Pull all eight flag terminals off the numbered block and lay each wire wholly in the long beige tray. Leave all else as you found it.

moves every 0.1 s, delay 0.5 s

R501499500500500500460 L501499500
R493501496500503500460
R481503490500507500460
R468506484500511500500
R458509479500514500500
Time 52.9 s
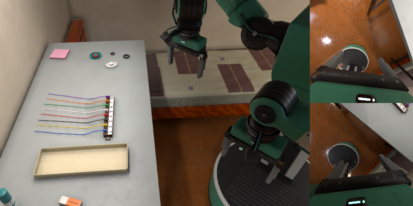C543 R526631428500600500423500564110e536561520 L558641341500600499424501565110e631608287

R453510477500516501460
R452510477500516501460e478491466
R452510477499516501465e480490464
R452511476499516502500
R452512476500517502500
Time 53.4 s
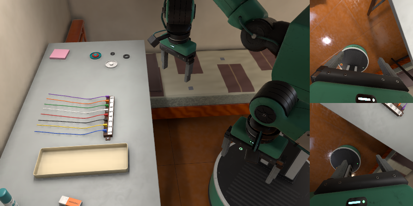C543 R514634422501600501433500575070e528560512 L558641341500600499424501565110e631607287

R453513477500516501500
R453514477499516501500
R454516477499516501500
R455519478499515502500
R458522479499514502500
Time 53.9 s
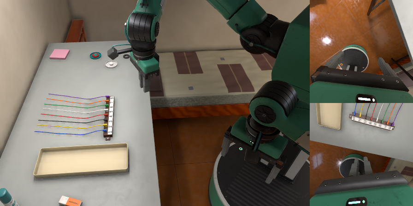C543 R488640409501600501458499591016e517556492 L558641341500600499424501565110e631607287

R468523483499511501500
R480522489500507501500e489510472
R490516495500504501500e494506482
hold
R501499500499500501500
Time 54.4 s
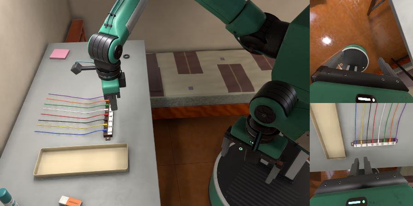C543 R464650398500600501485500599016e507559472 L558641341500600499424501565110e631607287

hold
hold
R502507499
R504518497
R504526497500499500500
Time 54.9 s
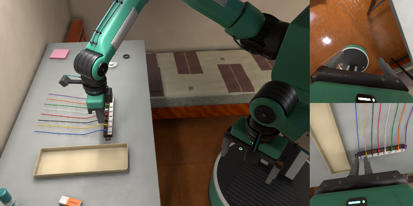C543 R458657395500600500492500600016e505561465 L558641341500600499424501565110e631607287

R503528498
R502522499
R501513500
R501505500
hold
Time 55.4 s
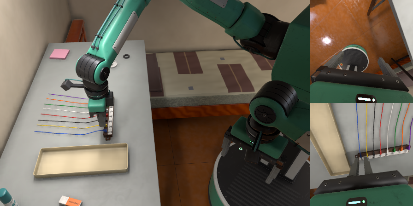C543 R459664394500600500492500600016e503564463 L558641341500600499424501565110e631607287

hold
R502499500500500501484
hold
R501498500500500500500
hold
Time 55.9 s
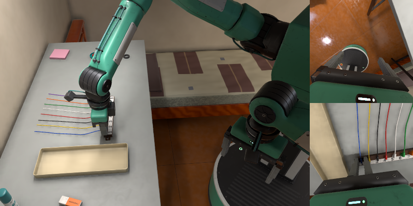C543 R459671393500600500491500600016e501567461 L558641341500600499424501565110e631607287

hold
hold
hold
hold
R502497500
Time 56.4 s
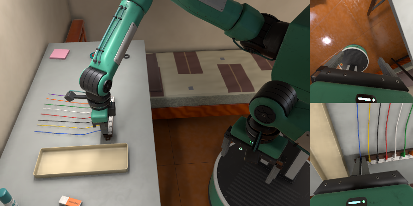C543 R459671393500600500491500600005e501567461 L558641341500600499424501565110e631607287

R502496500
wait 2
R502490500
R502483500
R503474500
R503466500 L504498501
R502471501
R500474500
R500464500500500500500e508486502
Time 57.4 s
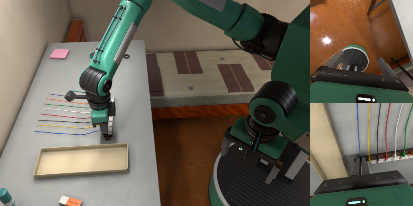C543 R459671393500600500491500600005e502566461 L557642341501600499424501565110e631607287

R500452500500500501500
R498447500500500502500
R492450500500500503500
R479456498500500503500
R467460497500500503500
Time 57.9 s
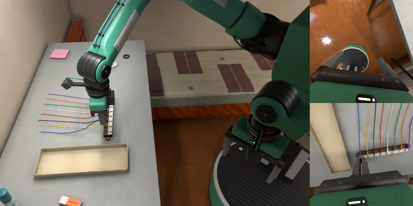C543 R459656393500600500491500600005e505560465 L558642341500600499424501565110e631607287

R458466496
R454470496500500503500e488514473
R454471496e488516469
R460472497e491514467
R474473498500500502500
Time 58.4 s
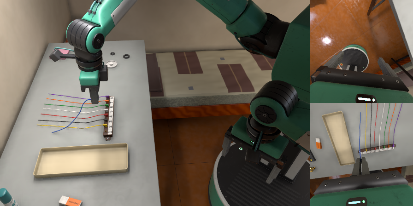C543 R452632393496600499491500600005e509554465 L558641341500600499424501565110e631607287

R487477499
R497480498
R501483496
R502487494
R502490491
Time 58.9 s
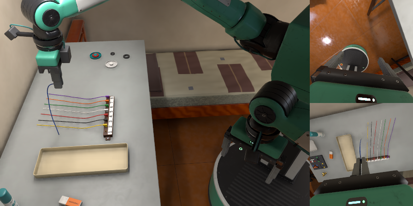C543 R429616391494600499491500600005e505559451 L558641341500600499424501565110e631607287

R503494487e496508486
R504497484e496510484
R503499481
R504498477
R505498474
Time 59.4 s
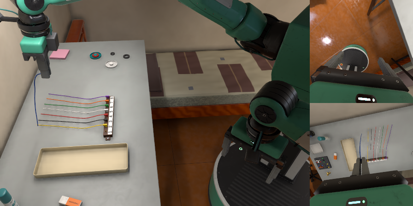C543 R427608389492600499491500600005e505558446 L558641341500600499424501565110e631607287

R505499473
R504500474e498515473
R504502477e494521478
R504506482e493523484
R504509486e494521487
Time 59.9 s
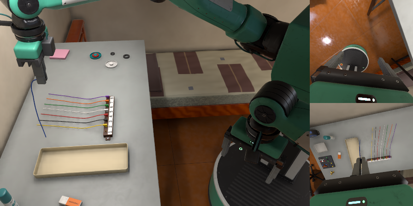C543 R428607379492600499491500600005e505561436 L558641341500600499424501565110e631607287

R507512490e496511495
R513516494e496504506
R525520498500501499500e497498521
R537523502500501498500
R548524503500500497500
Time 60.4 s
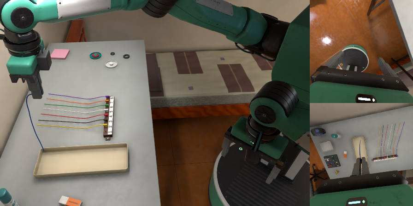C543 R429609367492600499491500600005e503569428 L558642341500600499424501565110e631607287

R552524503500500497500
R553527501500500497500
R551531499500500497500
R547535496500500497500
R543540494500500497500
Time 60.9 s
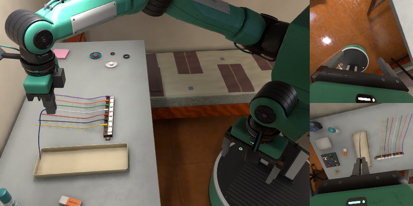C543 R441620365493600500492499600005e501568441 L558641341500600499424501565110e631607287

R535544494500500497500
R528548494
R520551495
R513550497
R506542498e493520490
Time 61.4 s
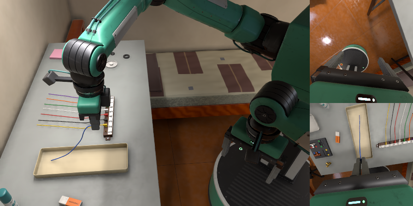C543 R466636364497600500492500600005e500568451 L558641341500600499424501565110e631607287

R503534500
R501521501
R501510501
R501502500
hold
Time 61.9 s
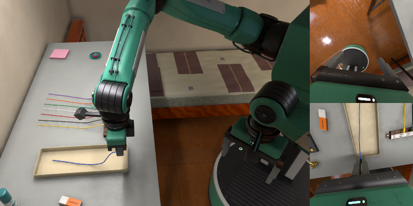C543 R477662361500600500492500600005e497576446 L558641341500600499424501565110e631607287

hold
R501499500500500500510
R501499500500500500507
hold
hold
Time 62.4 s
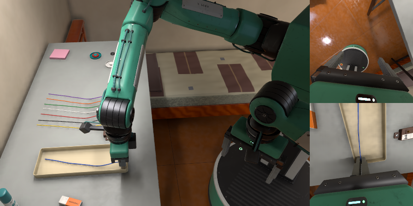C543 R477670361500600500492500600005e496579445 L558641341500600499424501565110e631607287

R502495500
R502489500
R498483507500500500505
R492478518
R487479530e502493525
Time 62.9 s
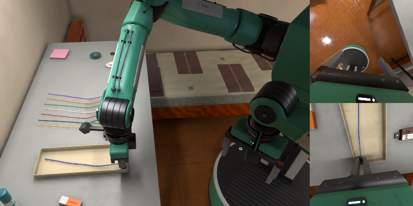C543 R477671361500600500492500600012e496579445 L558641341500600499424501565110e631607287

R482485539e504491530
R480491544
R480495545
R480500545
R479503545501500499500
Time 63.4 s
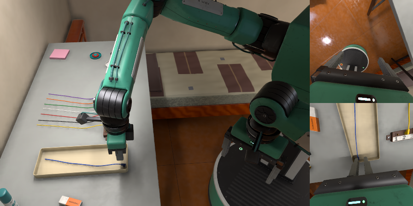C543 R474663368500600500492500600017e497576453 L558641341500600499424501565110e631607287

R482507539
R487511529
R493515518
R498517508
R501515502
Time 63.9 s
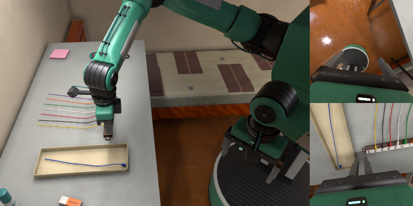C543 R463661391500600500491501600017e499578473 L558641341500600499424501565110e631607287

R501510500
R501505500
hold
hold
R502498500500499501484
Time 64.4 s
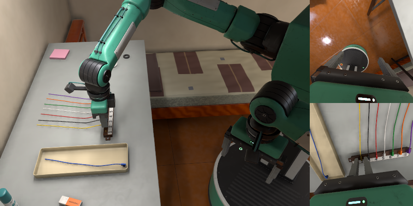C543 R458669400501600500492500600017e499582477 L558641341500600499424501565110e631607287

hold
R501498500500500500500
hold
hold
hold
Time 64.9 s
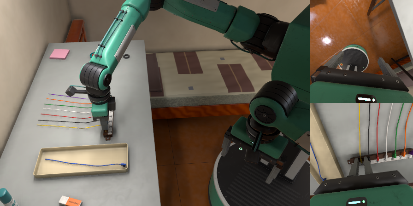C543 R458671400500600500491500600006e498583477 L558641341500600499424501565110e631607287

R501492500
R501485500
R502476500
R502468499
R502467500
R500471500
R500463500500500500500e503493503
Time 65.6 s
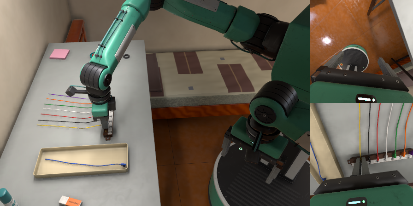C543 R458671400501600500491500600005e499583477 L558642341501600499424501565110e631608287

R500452500500500501500e505490504
R497448500500500502500e505487500
R491450499500500503500
R479455498500500503500
R467460497500500503500
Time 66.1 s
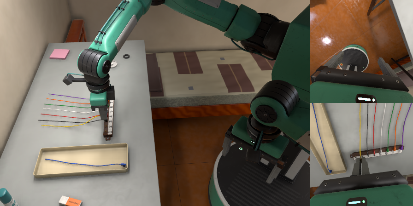C543 R458656399500600500491500600005e501578480 L558641341500600499424501565110e631607287

R457465496500500503500
R453470496500500503500
R455472496500500503500
R461472497
R474473498500500502500
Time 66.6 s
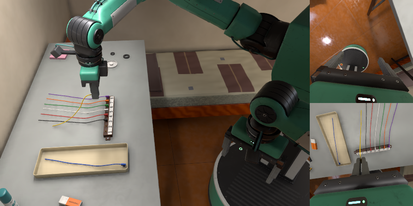C543 R452632399496600499491500600005e503571477 L558641341500600499424501565110e631607287

R487477498
R497480496
R501483493
R502487490 L501499500
R503491486
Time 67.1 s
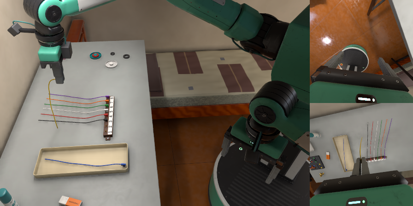C543 R429617397494600499491501600005e501567460 L558641341500600499424501565110e631607287

R503495482
R504496478500500501500
R504497474
R505498470
R505499468
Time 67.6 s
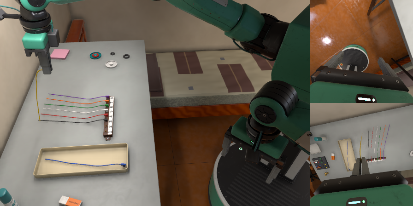C543 R427608393493600499491500600005e502565453 L558641341500600499424501565110e631607287

R505499468
R505501470
R505503474
R504507480e499515477
R504511485e496517486
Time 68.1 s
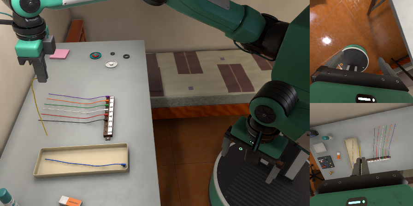C543 R428608380492600499491500600005e502565439 L558641341500600499424501565110e631607287

R510516491e493512501
R520519495500500499500
R533521500
R545523503500500498500
R551524504500500497500
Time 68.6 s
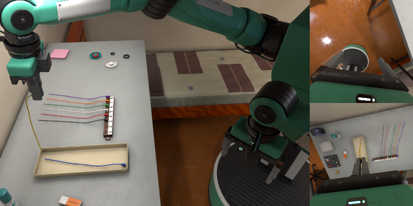C543 R429610366492600499491500600005e502570428 L558641341500600499424501565110e631607287

R553526502500500496500
R552530500500500496500
R548533500
R543538499500500497500
R538542497
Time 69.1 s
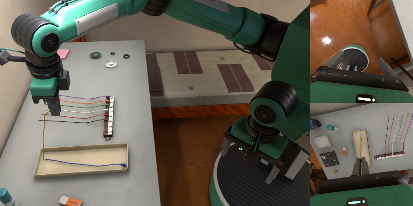C543 R444621365494600500491500600005e500569444 L558641341500600499424501565110e631607287

R531547496500501498500
R524550496
R515550497500500499500e496511486
R508546499e497510485
R503536500
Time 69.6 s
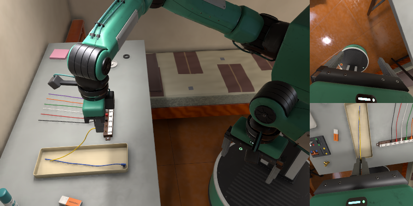C543 R468639365498600500491500600005e499572452 L558641341500600499424501565110e631607287

R502527501
R501513500
R501505500
hold
hold
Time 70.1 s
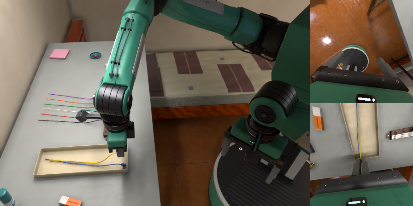C543 R477665363500600500492500600005e497577447 L558641341500600499424501565110e631607287

hold
R501498500500500500510
R501498500500500500507
hold
R502499501
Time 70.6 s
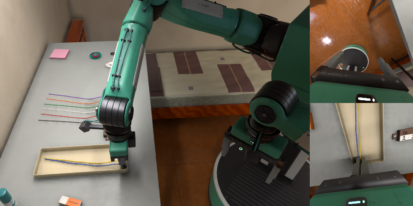C543 R477671363500600500492500600005e496579447 L558641341500600499424501565110e631607287

R502496501
R501490500
R498483507500500500505
R492478520
R486479534e503492530
